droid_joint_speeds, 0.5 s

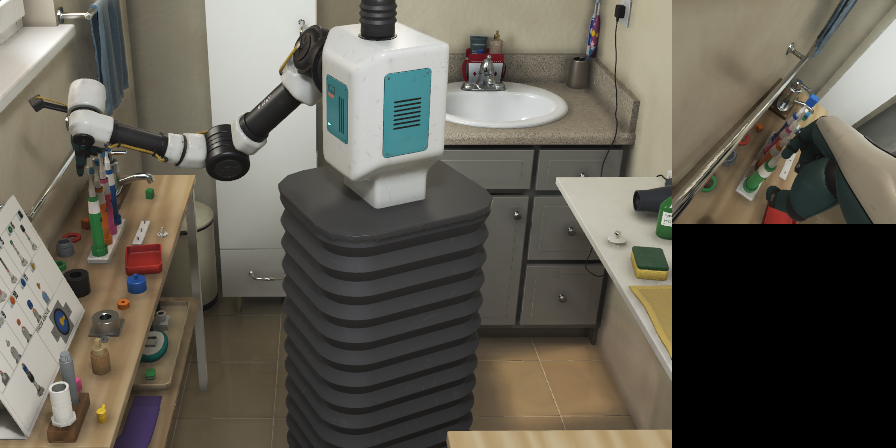R joints 27 31 87 -12 -111 93, 444 -546 266, 15 -7 -99, -32 -95 2, 21, tips 15 25 124, 14 78 126, 6 43 75, -10 40 66, -21 39 60. Torso joints 426. Base. Camera 745 1368 1040, -39 -80 -44, -90 44 0

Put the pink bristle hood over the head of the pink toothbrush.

[0.05, -0.18, 0.05, -0.13, 0.01, -0.31, 0.83, 0.000, 0.003, 0.001, 0.000, -0.004, 0.000, 0.000, 0.000, 0.000, 0.000, 0.000, 0.000, 0.000, 0.000, 0.000, 0.000, 0.000, 0.000, 0.000]
